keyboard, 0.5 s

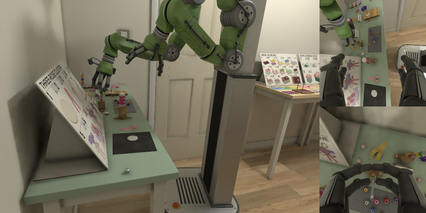R -301 274 986, -33 92 -21, -53 0 85, 0, tips 18 -7 130, 18 5 130, -18 13 130, -18 -13 130. L -61 125 889, -40 82 41, 91 34 23, 126, tips 18 74 147, 18 -74 147, -18 -74 147, -18 74 147. Base. Camera 378, 1 33 94, 100 -4 0

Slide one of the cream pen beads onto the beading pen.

R> f2 s1 z15 thumb 0 -13 2 index 0 16 1 middle 0 9 1 ring 0 -9 1
